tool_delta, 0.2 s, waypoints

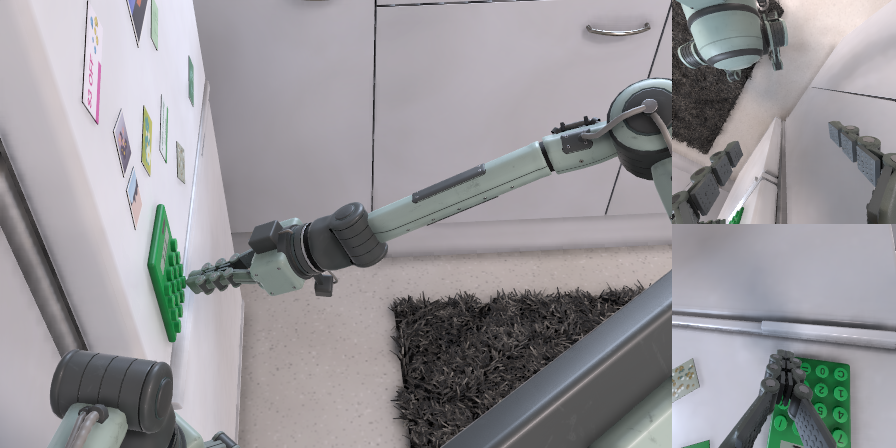R -194 793 681, -84 51 17, -21 -3 -98, 0. L -154 686 285, 0 100 0, -67 0 -74, 116. Camera 835, -1 71 70, 100 2 0

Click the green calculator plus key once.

R502499497500500500501
